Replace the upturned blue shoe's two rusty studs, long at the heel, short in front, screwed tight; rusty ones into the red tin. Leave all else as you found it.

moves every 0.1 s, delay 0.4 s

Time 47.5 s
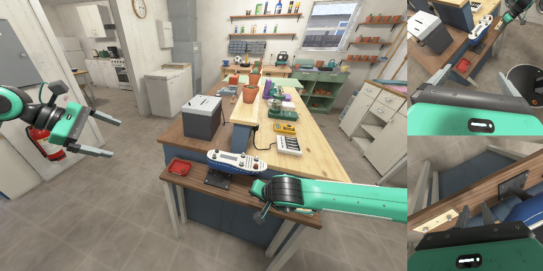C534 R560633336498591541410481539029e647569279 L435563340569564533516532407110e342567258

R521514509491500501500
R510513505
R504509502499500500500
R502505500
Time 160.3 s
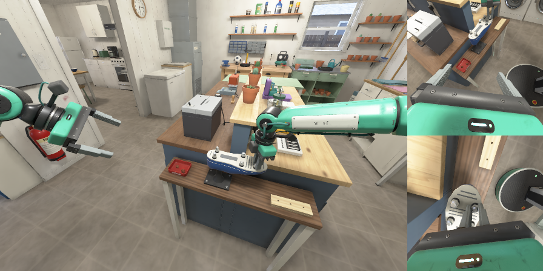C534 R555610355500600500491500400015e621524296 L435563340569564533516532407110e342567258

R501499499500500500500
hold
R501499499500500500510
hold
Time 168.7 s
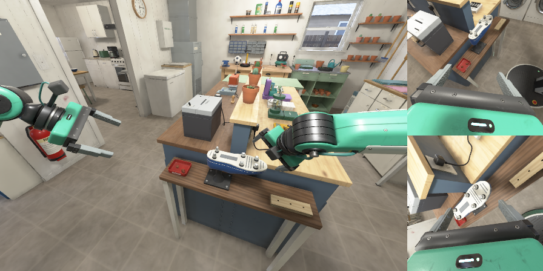C534 R556585345496580561559551437110e639518272 L435563340569564533516532407110e342567258

hold
hold
hold
hold
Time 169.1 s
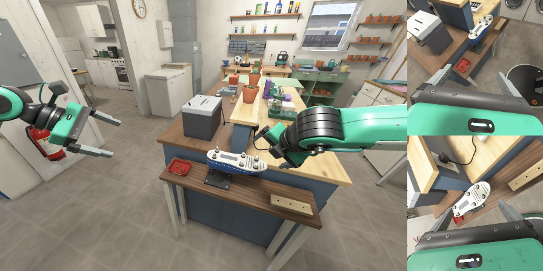C534 R556582344496580560564548441110e639516270 L435563340569564533516532407110e342567258

hold
hold
hold
hold
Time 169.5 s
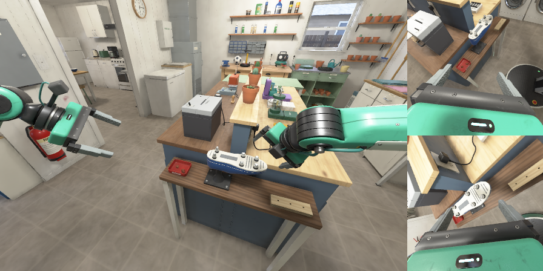C534 R556582344496580560564548441110e639516270 L435563340569564533516532407110e342567258

hold
hold
hold
hold
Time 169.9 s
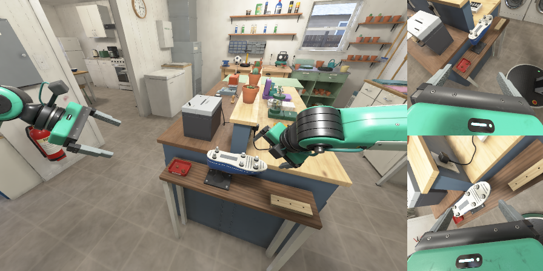C534 R556582344496580560564548441110e639516270 L435563340569564533516532407110e342567258

done
